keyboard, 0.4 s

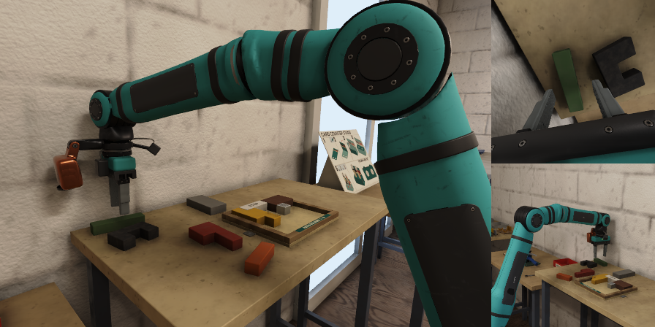R -295 222 644, 0 100 0, 65 0 -76, 58. Camera 1132, 0 17 98, 100 -3 0

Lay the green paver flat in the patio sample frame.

> a1 f24
